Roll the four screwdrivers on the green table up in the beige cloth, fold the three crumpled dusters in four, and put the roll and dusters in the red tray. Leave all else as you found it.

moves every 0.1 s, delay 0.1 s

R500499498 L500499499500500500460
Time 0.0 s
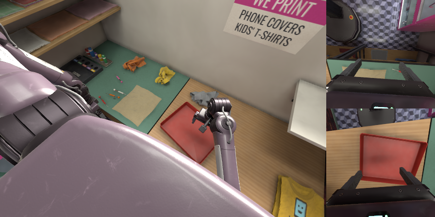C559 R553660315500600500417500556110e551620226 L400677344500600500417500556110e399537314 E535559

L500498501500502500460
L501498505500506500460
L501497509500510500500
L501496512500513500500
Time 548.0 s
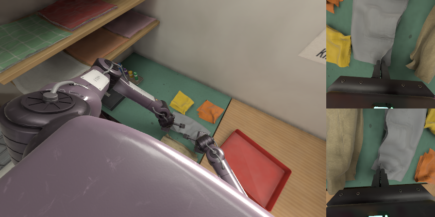C559 R553702310510594533528466590002e571620210 L511704339513594532463534414002e448584333 E535559

R495504502505503498500 L504503496504501498500
R497507501 L502505497502501499500
R499510500 L502507498
R499508500 L501506498
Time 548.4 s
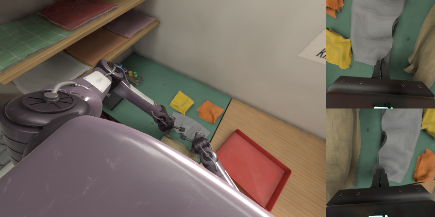C559 R551705312513592537530460587002e571619211 L513705338516592536462539416002e449585333 E535559

R500505499 L500503498
R500502499 L500501499
hold
hold
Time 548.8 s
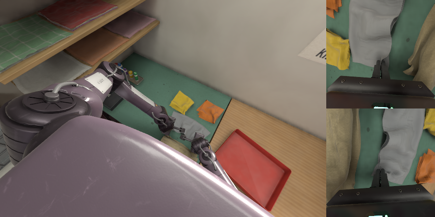C559 R551707312513592538530460587002e570620213 L513707338516592536462540416002e450586332 E535559

R501502498 L499501500
R503502497 L498501501
R505502495 L496501502
R507502494 L494501503
R508502493 L494501503
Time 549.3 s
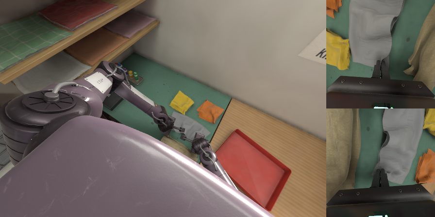C559 R552707312513592538530460586002e570620212 L513707338517592536463539416002e450586332 E535559

R508502493e506499498 L494501503
R508502493 L493501504
R508502493 L493501504
R508502493 L493501504
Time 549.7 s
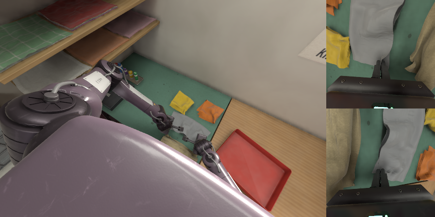C559 R555706310513592538530460586002e572619210 L511707339517592536462539416002e448585333 E535559

R508502493 L493501504
R508502494 L493501504
R507502494 L493501504
R508502493 L493501503
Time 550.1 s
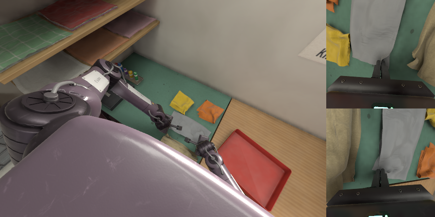C559 R557706309513592538530460587002e574619208 L509707341517592536463539416002e447584333 E535559

R508502493 L493501503
R506502494 L494501503
R504502496
hold
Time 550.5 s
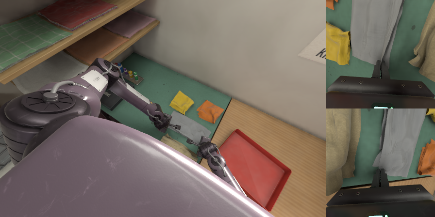C559 R560707307513592538530460586002e574619207 L507707342517592536462539416002e446584333 E535559

R500501498 L496501502
hold
hold
R499499499498499500500 L496499502500499501500
R498496499497497501500 L496498501498500501500
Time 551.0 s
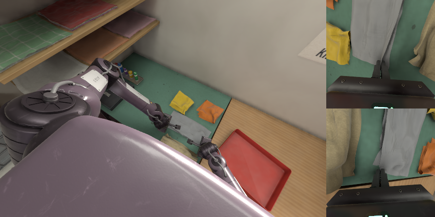C559 R560707307513592538530460587002e575619206 L507707342517592536462539416002e446584333 E535559

R496493501496496501500 L497496499496500501500
R495493500495495502500 L498494498495500501500
R495495500495494502500 L499495497494500501500
R494498499494494501500 L499497496493500501500
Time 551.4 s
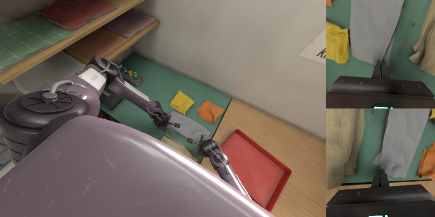C559 R559705307509594533526466591002e574619207 L506705342515594531462534414002e444582333 E535559

R493499500494494501500 L499499495494501502500
R492499500494494502500 L499500495494501502500
R491501498493493501500e495500515 L499500494494500502500
R491502498494494501500 L499500494494500502500
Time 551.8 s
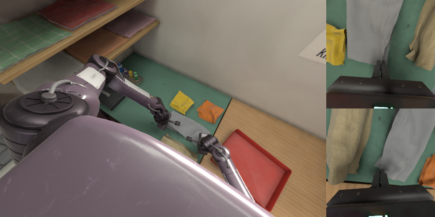C559 R556704307505597524517475595002e571619211 L505705340513597521461524411002e444581334 E535559

R493502498496496501500 L499501495496500502500
R496501499498497501500 L500500496497500501500
hold
hold
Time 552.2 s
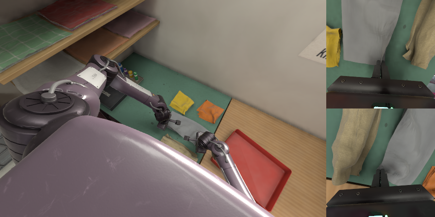C559 R553705307502598518511482598002e569619215 L505705338511598514460517410002e445581334 E535559

hold
R500500498500500500514 L500500499500500500516
hold
hold
R500499499
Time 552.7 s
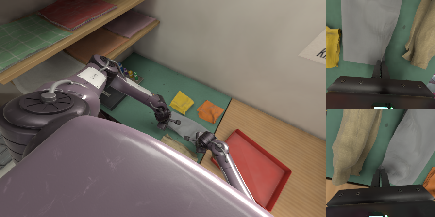C559 R553705307502598518510482598011e569619215 L505706338511598514460517410006e445581334 E535559

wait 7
L501499499
hold
hold
hold
R500499489 L493497499
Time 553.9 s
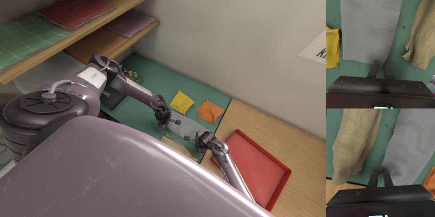C559 R553705307502598518510482598016e569619215 L505705338511598513460517410018e446581334 E535559

R501498481 L488494499500499500500
R507491482501496500500 L491487498500493500500
R512482488501492500500 L498480498499488500500
R515474494501491500500 L502476499498485499500
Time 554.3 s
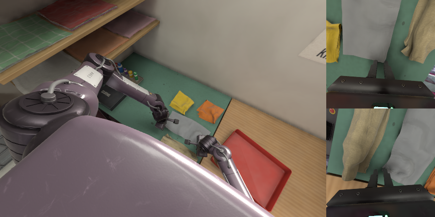C559 R554704301501598519508481598016e571620209 L502703338511598514465517408018e442579334 E535559

R514468498502490500500e504498494 L503475499497483499500
R512469500502490500500e503499498 L504477498497483500500
R511475501502490500500 L505480497498484500500
R511480502502490500500 L506483496498484499500
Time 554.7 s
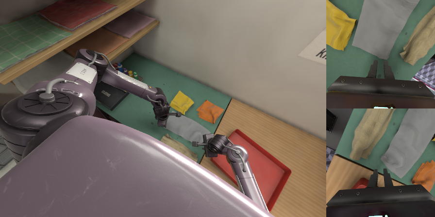C559 R560691300498598521493479597016e573619205 L503692338508599512488513402018e438576335 E535559

R511484504502490501500 L507485495498483499500
R512486506503490501500 L509486493498483500500
R513487506503490501500 L512487491498483500500
R513487507503490502500 L514487490498483500500e514501503
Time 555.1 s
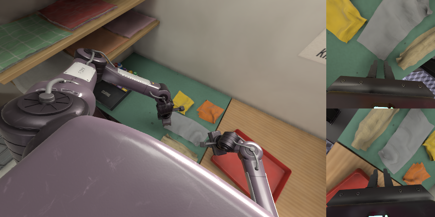C559 R565683302494597524478475594016e574619206 L506685336507599511514510402018e439575335 E535559

R512488508503490502500 L515487489499483500500
R512490509503490501500 L516488489499483500500
R512491509504490501500 L516490488498483499500
R512491509504490501500 L517491488498484499500
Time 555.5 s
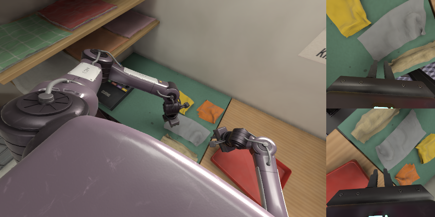C559 R570678306488595527464470588016e577617210 L513680332504599510540508409018e444577336 E535559

R511493509503490501500 L517492488498484500500
R510494509503490501500 L517493488498483500500
R509495509503490501500 L518494487499483499500
R507496508503491501500 L517495488499483499500
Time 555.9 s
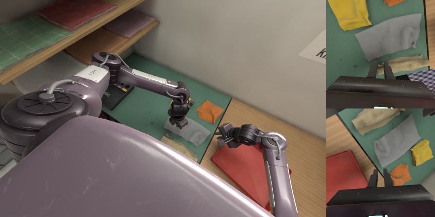C559 R575675311482594530453465581016e581615214 L520677328503600508559505419018e451580336 E535559

R506497508502491502500 L517495489498483500500
R506497508502492502500 L517496488498483500500
R505497508502493501500 L518497487499483500500
R505498507502493501500 L518497487499484500500
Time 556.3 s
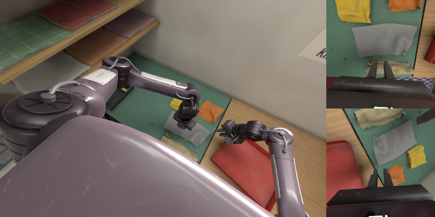C559 R578674315475592531442460571016e584613220 L529675323502600506580502441018e459583334 E535559

R505498507502492502500 L518496487499484499500e523500497
R504498507501492502500 L519497486499483499500e525495498
R504498507501493501500 L520497486498483500500e527495497
R503498507502493501500 L520498486498483500500e527495496
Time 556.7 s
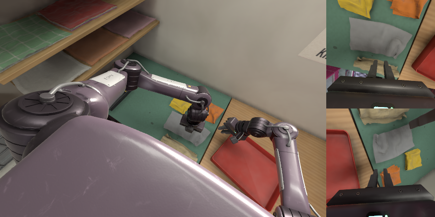C559 R581674319469590529435457563016e587610225 L537674317501600504593501463018e468584333 E535559

R502499507502492502500 L520498486499483500500e526494496
R502498507502492502500 L521498486499483500500e526494494
R502498506501493501500 L520498486498484500500e525495493
R501499504501495500500 L515498489499488499500e519495495
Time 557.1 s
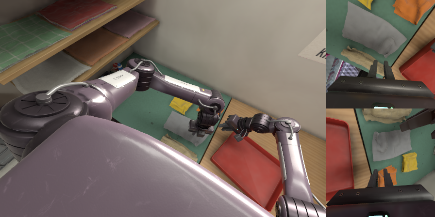C559 R582673323463589528429454554016e588606231 L547673311500600502599500489018e480581331 E535559

R500499502501497501500 L509499493500493499500e512496497
R499498501 L503499496500497500500
hold
hold
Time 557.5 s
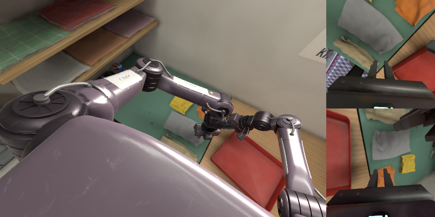C559 R583673324461588527427452549016e589604235 L552673308500600501600500502018e485579329 E535559

hold
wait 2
R498499499 L498500501
hold
hold
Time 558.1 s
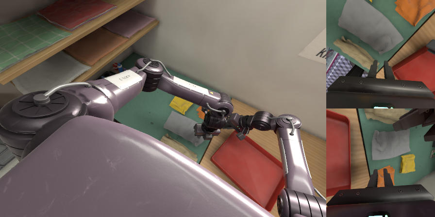C559 R583673324461588527427453549016e589604235 L551673308500600501600500502018e485580329 E535559

hold
R499502499 L498501499
R499508499e501505504 L498508499e500508500
R498515499e502514503 L499516499e501517500
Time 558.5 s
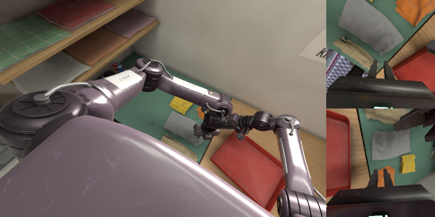C559 R582674324461588527427453549016e589604235 L551673308500600501600500502018e485579329 E535559

R499522499e501519503 L499522500e501522499
R500525500e499519504 L500525500e501522499
R499522500e499519504 L499523499e501521499
R498518499e500518503 L499519499e500520500
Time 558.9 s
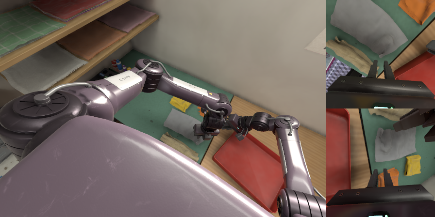C559 R582675324461588527427453549016e589602235 L551675308500600501600500502018e485579329 E535559

R498517499e501517503 L499517500e500519500
R499514499e501517503 L498514500e500518501
R500507499e501512503 L499507499e500511502
hold
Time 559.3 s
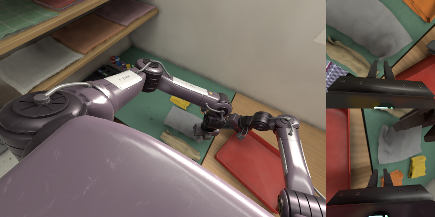C559 R582674324461588527427453549016e589604235 L551674308500600501600500502018e485580329 E535559

hold
R498499499
hold
R498499499500500499514 L499500500500500500540
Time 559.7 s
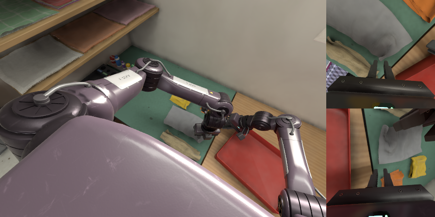C559 R583673324461588527427453549016e589604235 L551673308500600501600500502018e485579329 E535559

R497500500 L499501500500499500540
R496502500499501499500 L499502500499499500540
R494503499498501498500 L499503499499499499540
R492504499498501497500 L499504499500498499540
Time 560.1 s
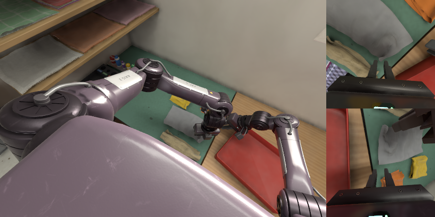C559 R581674325462589526427454550028e589604235 L551674308500600500600500503023e485580329 E535559

R491505500498502497500 L499505499500498500540
R492506500498502497500 L499506500500499500539
R493506500498502497500 L499507500499498500500
R493506500498502497500 L499507499
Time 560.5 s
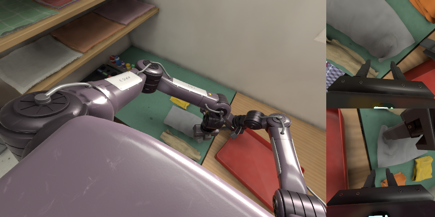C559 R578677325467591524426459554030e587605235 L551676308500600500600500505060e485581329 E535559

R493506500498501497500 L499508499500498500500
R494507500497501497500 L499508500500498500500
R495507500497502497500 L500508499499498500500
R495507501498502497500 L500509499499498500500
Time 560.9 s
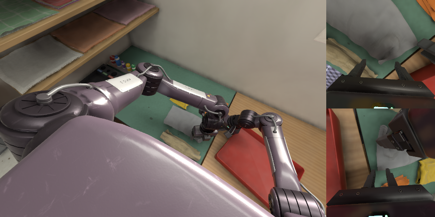C559 R576680325472594521426465557030e585606236 L552680308500600499600500508084e485583328 E535559

R496508500499501497500 L499509499
R497508501 L499509499
R497508501500500500500 L499509500
R498507500 L499509500
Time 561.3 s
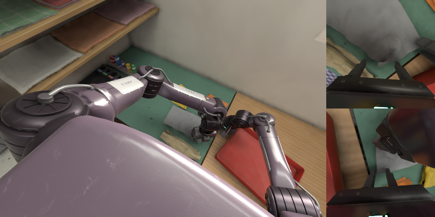C559 R575684326475595520425468558030e583606237 L552685308500600498600500510084e486585326 E535559

R498507500 L499509499
R498507500 L499509499
R498505500 L499507499
R498503500 L499504499
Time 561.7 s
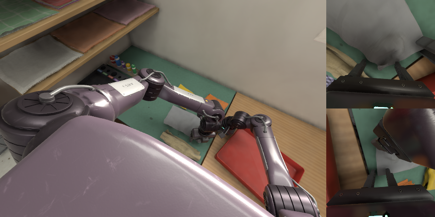C559 R574687326475595520425468558030e583606238 L552689308500600498600500510083e487586325 E535559

hold
hold
R498503500500500500495 L499503499500500500495
hold
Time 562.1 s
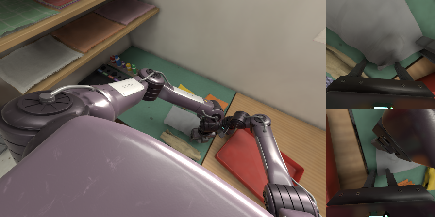C559 R575687327475595520425468558030e583606239 L552689309501600499599499510083e487587325 E535559

L499503499499500501500
hold
hold
R499502499501500501495 L497503499500500502495
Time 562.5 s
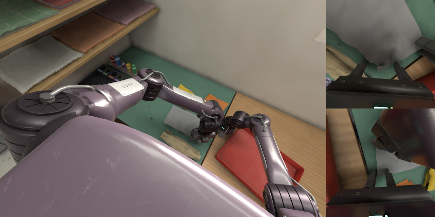C559 R574688327476595519425469559025e583606240 L553689309502600498599498510079e486587325 E535559

hold
R499501499500500500495 L496502499499501502495
R499501499500500500500
R498501500500500500496 L495503499500500502495
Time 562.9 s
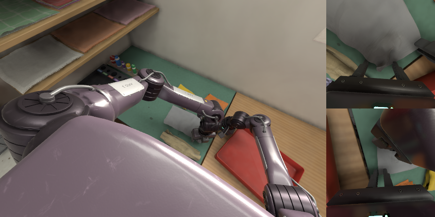C559 R574688327475595520425468559015e582606239 L553689308502600498599498510070e486587325 E535559

hold
R498500500501500500497 L495503499499500502495
hold
R499500499500500500497 L494503499500500502495
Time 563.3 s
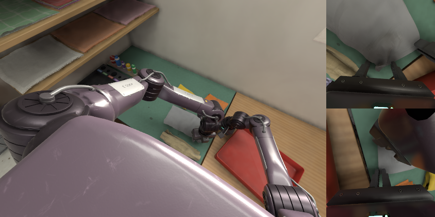C559 R574688327475595520426468559008e582606239 L553689308502600498599498510061e486587325 E535559

hold
L494503499499500502495
hold
L494503500500500502495
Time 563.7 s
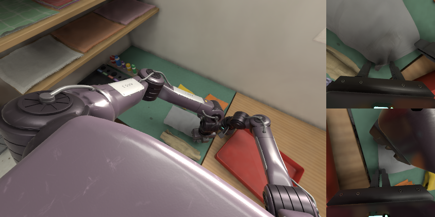C559 R574688327475595520426468558006e582606239 L553689308502600498599498510053e486587325 E535559

hold
L494503500500500502495
hold
L494503499499500502495
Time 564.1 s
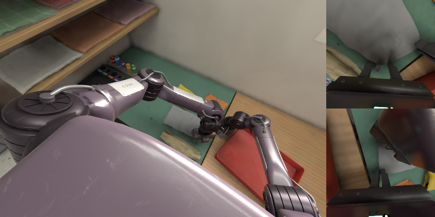C559 R574688327475595520426467558006e582606239 L553689308502600499599498510045e486587325 E535559

hold
L494503499500500502495
hold
L494503500499500502495
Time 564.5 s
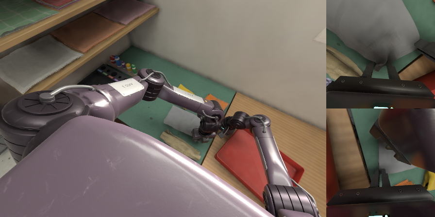C559 R574688327475595520426467558006e582606239 L553689308502600499599498510037e486587325 E535559

hold
L495503500500500502495
hold
L494503499500500502495
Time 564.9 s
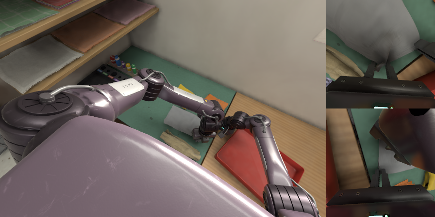C559 R574688327475595520426467558006e582606239 L553689308502600499600498510029e486587325 E535559

hold
L494504499499500501495
hold
L495503500500500502495
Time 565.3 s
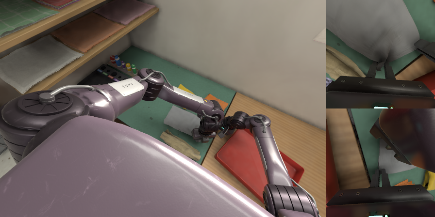C559 R574688327475595520426467558006e582606239 L553689308502600498599498510021e486587325 E535559

hold
L494504499500500502495
hold
L494504499499500502496
